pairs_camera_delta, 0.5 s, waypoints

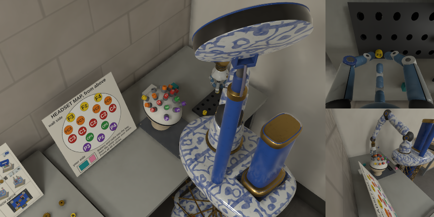R 295 -114 2027, 0 62 79, -96 22 -17, 26, tips 0 -21 147, 18 10 146, -18 10 147. Base. Camera 2331, -1 -61 -79

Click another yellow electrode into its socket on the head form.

position x=+2 y=+15 z=+21 rotation rx=+0.3 ry=+0.0 rz=-0.1 grip=-1 thumb thumb_x=+0 thumb_y=+1 thumb_z=+0 index index_x=+0 index_y=+0 index_z=+0 middle middle_x=+0 middle_y=+0 middle_z=+0 | base forward=+0 left=+0 turn_left=+0.0
